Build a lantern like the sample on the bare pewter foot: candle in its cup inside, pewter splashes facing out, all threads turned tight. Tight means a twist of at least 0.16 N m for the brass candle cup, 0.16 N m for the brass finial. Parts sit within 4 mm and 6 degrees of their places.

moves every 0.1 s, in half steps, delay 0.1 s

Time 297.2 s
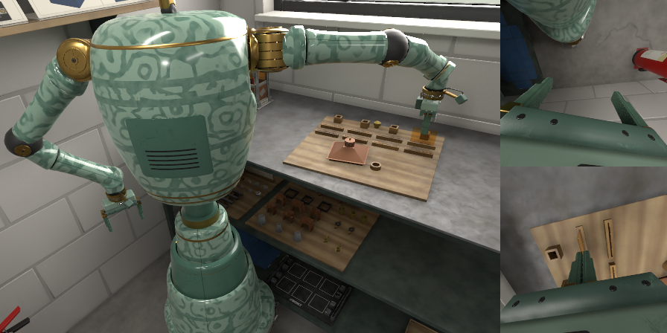C533 R641644514500600500447500415001e585560478 L367716494500600500416500445110e328607465

R482458505499494502500
R463458515499488502500
R437466525500484500500
R412474536501480498500
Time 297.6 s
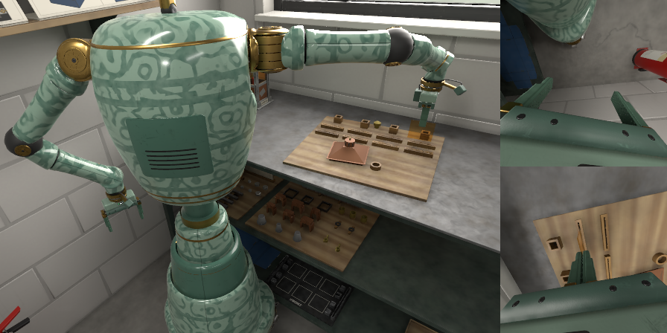C533 R637636515500600499451499413001e585557471 L367716494500600500416500445110e328607465

R401476542500478500500
R399476542500478500500e497502477 Le502500501
R397478543498478499500
R397478543499478502500
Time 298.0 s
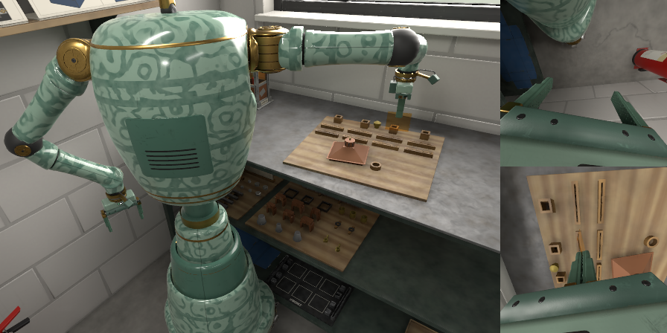C533 R617630524502600500465500406001e585556462 L367716494500600500416500445110e328607465

R397478541499478502500
R397478543499478502500
R396478544499478502500
R397478543499478502500
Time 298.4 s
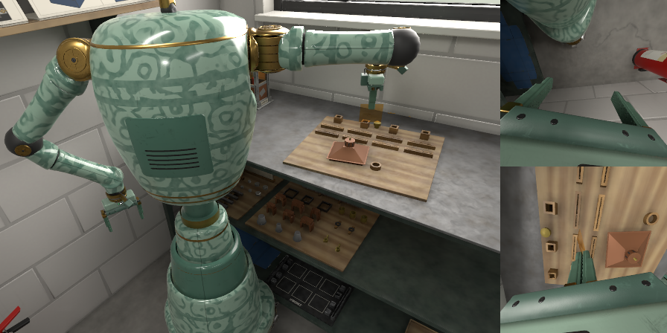C533 R595625533503600500481500402001e585555463 L367716494500600500416500445110e328607465

R395478542497476501500
R397478543498478499500
R396478544500478500500
R399478543500478500500
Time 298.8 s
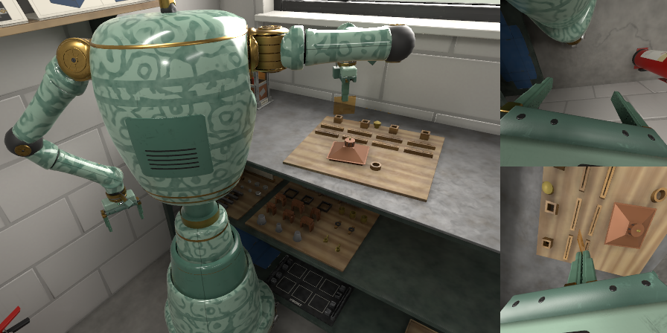C533 R573620542504600500497500400001e585555472 L367716494500600500416500445110e328607465

R399478543500478500500e494496576
R397476543500478500500e487488581
R399474542500478500500
R399476542500478500500
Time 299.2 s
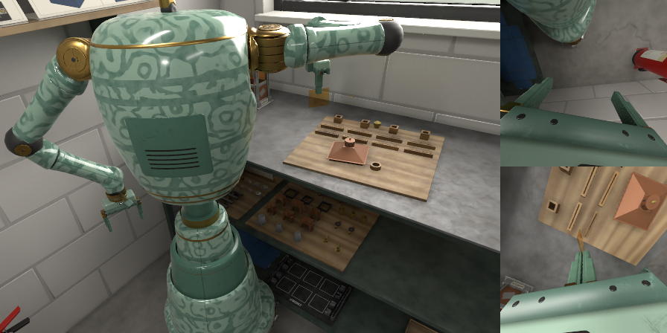C533 R551615552505600500514500401001e583554488 L367716494500600500416500445110e328607465

R399478543500478500500
R399476542500478500500
R399476542502478501500
R399476543502478501500
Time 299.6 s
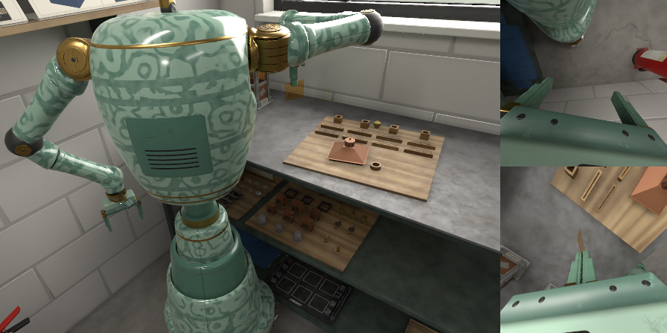C533 R530610561506600501530499405001e576551508 L367716494500600500416500445110e328607465

R399476542500478500500
R397476543500478500500
R399476543502478501500
R399476542502478501500
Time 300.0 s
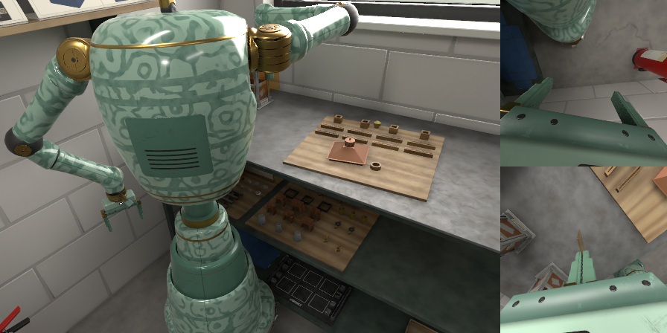C533 R508605571506600502546499411001e562548526 L367716494500600500416500445110e328607465

R399474542503478499500
R401476542503478499500
R399476543502478501500
R399476542502478501500
